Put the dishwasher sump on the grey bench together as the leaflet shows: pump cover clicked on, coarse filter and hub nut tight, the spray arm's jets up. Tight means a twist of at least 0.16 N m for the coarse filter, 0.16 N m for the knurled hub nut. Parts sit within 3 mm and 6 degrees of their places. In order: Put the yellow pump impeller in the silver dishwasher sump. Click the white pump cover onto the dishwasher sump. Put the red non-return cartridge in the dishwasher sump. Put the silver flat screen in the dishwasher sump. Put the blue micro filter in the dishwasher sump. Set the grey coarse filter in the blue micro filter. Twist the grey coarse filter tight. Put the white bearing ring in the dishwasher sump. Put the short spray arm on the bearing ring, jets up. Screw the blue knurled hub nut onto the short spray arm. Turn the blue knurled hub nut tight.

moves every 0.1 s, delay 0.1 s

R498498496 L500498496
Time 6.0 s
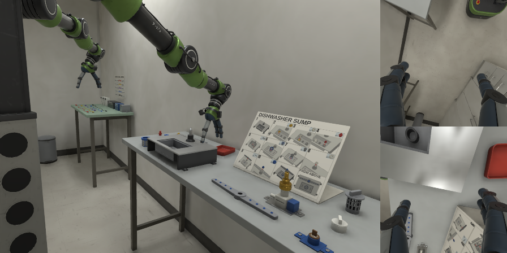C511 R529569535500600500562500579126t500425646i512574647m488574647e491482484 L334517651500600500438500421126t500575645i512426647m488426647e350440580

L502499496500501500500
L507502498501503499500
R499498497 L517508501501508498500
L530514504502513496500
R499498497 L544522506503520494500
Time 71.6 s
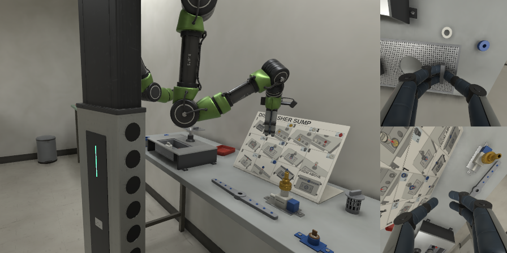C511 R581548483500600500462500408020t500481646i512518647m488518647e497529466 L489568647502600500439501579002t500507644i512488646m488488646e444520566

L476453453
L477457457497503499500
L481464463
L485472471498502500500
L490481480498502500500
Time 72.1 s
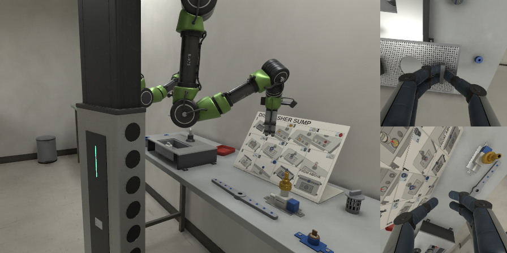C511 R581548483500600500462500408020t500481646i512518647m488518647e497529466 L481551630503600498442504581002t500507644i512488646m488488646e437525556

hold
hold
hold
hold
hold
B494496500
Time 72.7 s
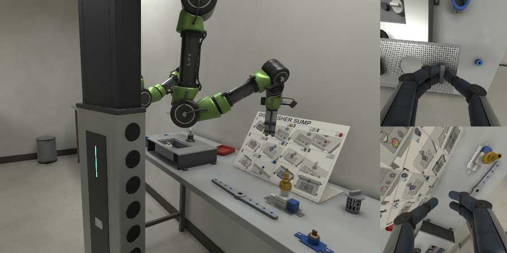C511 R581548483500600500462500408020t500481646i512518647m488518647e497529466 L480549627503600496443505582002t500507644i512488646m488488646e436526555

Lt500484491m500518492 B483490500
B472484500
B462479499
B454474499
B448470499
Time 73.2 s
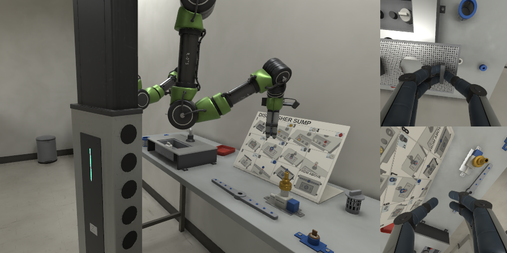C511 R579548468500600500462500408020t500481646i512518647m488518647e494529448 L478549613503600496443505582002t500507644i512488646m488488646e433526536

B446469499
B447469499
B451471500
B457475500
B465480499
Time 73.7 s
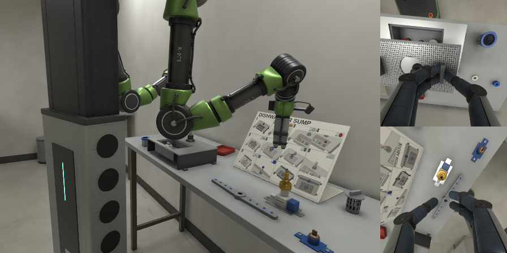C511 R575548437500600500461500408020t500481646i512518647m488518647e491529421 L475549582503600496443505582002t500507644i512488646m488488646e430526510

B475486499
B486492500
hold
hold
hold
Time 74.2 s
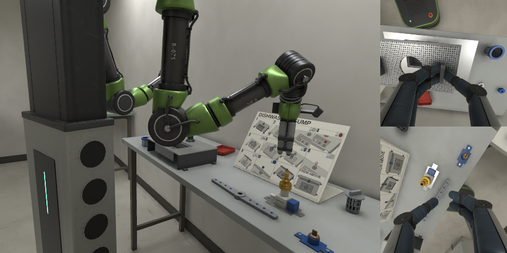C511 R573547423500600501461501408020t500481646i512518647m488518647e489529408 L473548568503600497444505582002t500507644i512488646m488488646e428526497

hold
hold
hold
hold
hold
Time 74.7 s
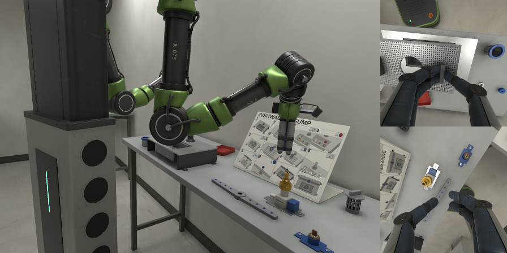C511 R573548424500600500461500408020t500481646i512518647m488518647e489529408 L473549569503600496444505582002t500507644i512488646m488488646e428526497

Lt500484493
hold
hold
hold
hold
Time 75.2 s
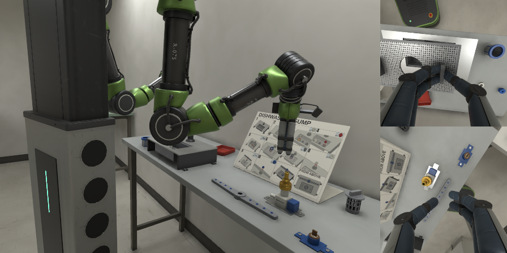C511 R573548424500600500461500408020t500481646i512518647m488518647e489529408 L473549570503600496444505582002t500507644i512488646m488488646e429526497

L499508499
L499518500
L499533500
L498542499
L498547499
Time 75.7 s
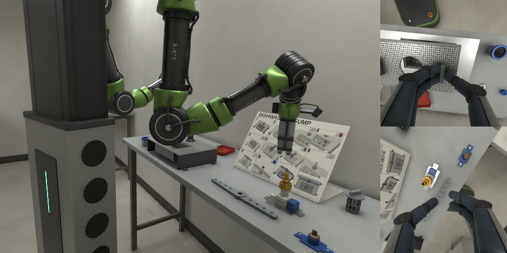C511 R573548424500600500461500408020t500481646i512518647m488518647e489529408 L473556569503600496444505582002t500507644i512488646m488488646e427526495

L499546499
L499539499
L499530499
L499518499
hold
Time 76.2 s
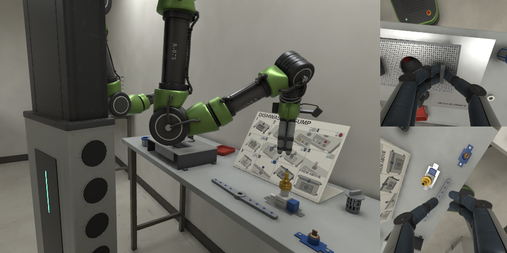C511 R573548424500600500461500408020t500481646i512518647m488518647e489529408 L473572569503600496444505582002t500507644i512488646m488488646e425527493

hold
hold
hold
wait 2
L500504504502501498500
L500508507503502497500
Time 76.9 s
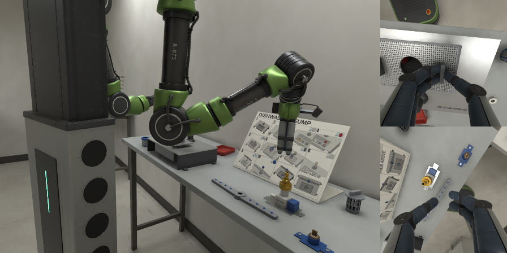C511 R573548424500600500461500408020t500481646i512518647m488518647e489529408 L473574569503600496444505582002t500507644i512488646m488488646e424527492

L499510507503502497500
L499510504
L498507499
L498504496
L498501495
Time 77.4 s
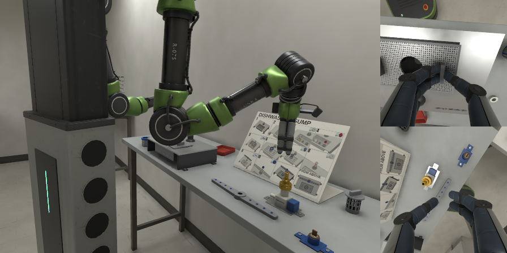C511 R573548424500600500461500408020t500481646i512518647m488518647e489529408 L473577571506600499445504584002t500507644i512488646m488488646e423528492

L499500496
L499502498498500500500
L500504500496500501500
L500506501495500501500
L500506501496500501500
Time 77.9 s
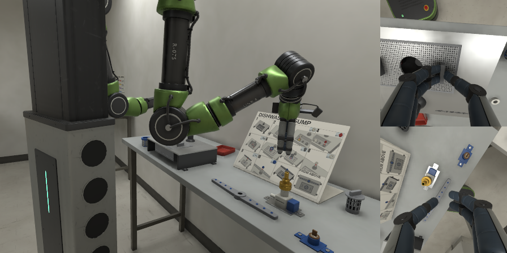C511 R573548424500600500461500408020t500481646i512518647m488518647e489529408 L473579570505600497445506584002t500507644i512488646m488488646e424527492

hold
L499502500
Lt500485492i500516493m500519491
hold
hold
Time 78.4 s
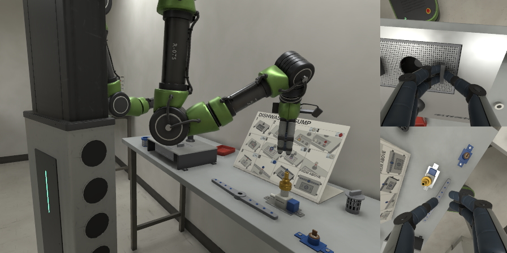C511 R573548424500600500461500408020t500481646i512518647m488518647e489529408 L473580571504600494445507583003t500508644i512487646m488488646e424527493

Lt500489495i500512495m500514494
L499500500t500496498i500504498m500505498
Lt500501500i500499500m500499500
Lt500502500i500498500m500498500
Lt500503500i500497500m500497500
Lt500505501i500496500m500496500
Lt500512501i500494500m500494500
Lt500514502i500496500m500496500
L499498499t500514502i500499500m500498500
L498489501t500521501i500492500m500491500
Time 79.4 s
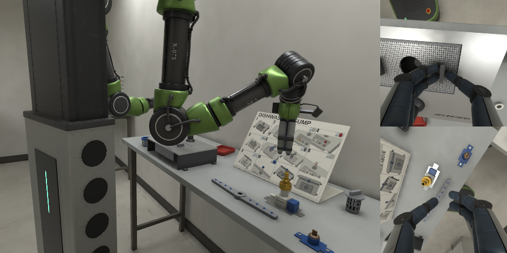C511 R573548424500600500461500408020t500481646i512518647m488518647e489529408 L473580571505600494445507583019t500517644i512480646m488481647e424527493

L494479505500499500500t500529499i500484500m500483500
L482472518501498501500t500528499i500476500m500476500
L468473531502496501500t500515500m500481500
L454483544502494502500t500504501i500488500
L446494552502493502500t500498501
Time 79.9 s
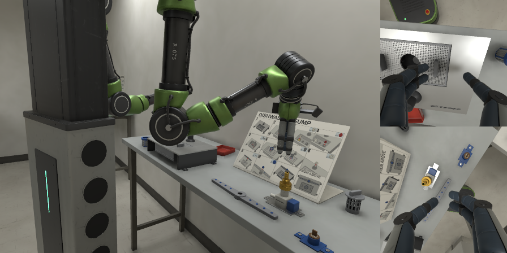C511 R573548424500600500461500408020t500481646i512518647m488518647e489530408 L468573575504600495444506582071t500549645i512460647m488460647e424527495

L442504556502493502500
L442510557503493502500
L445517553503494503500t500499500m500499500
L451521546503495503500
L465524533503496502500
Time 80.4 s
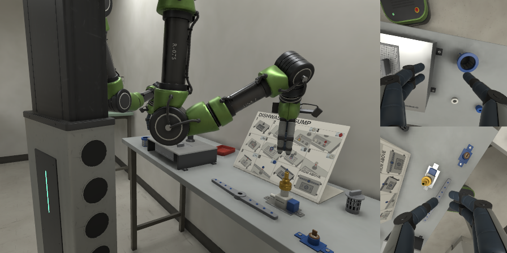C511 R573548424500600500461500408020t500481646i512518647m488518647e489529408 L444575599501600498435503576074t500547646i512456647m488455647e422524508

L478524520
L489517509
L495509503
hold
hold
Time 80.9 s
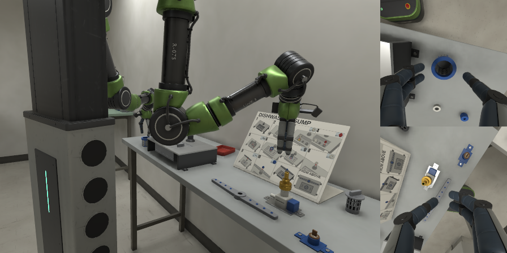C511 R573548424500600500461500408020t500481646i512518647m488518647e489529408 L436582606500600500433500574074t500546646i512456647m488455647e421522511

L500500499
hold
hold
L500506499
L500512500
L500514500
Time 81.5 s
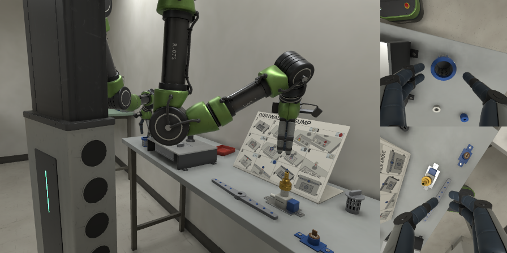C511 R573548424500600500461500408020t500481646i512518647m488518647e489529408 L436584606500600500433500574074t500546646i512456647m488455647e421522511

L500512500
L500510499
L500508499
hold
hold
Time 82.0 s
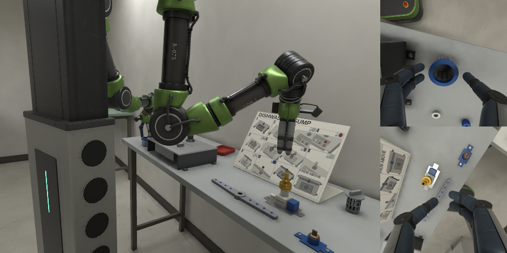C511 R573548424500600500461500408020t500481646i512518647m488518647e489529408 L436588606500600500433500574074t500546646i512456647m488455647e422522512

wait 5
L499499498
hold
hold
hold
Lt500496500i500504500m500504500
Lt500495500i500505500m500505500
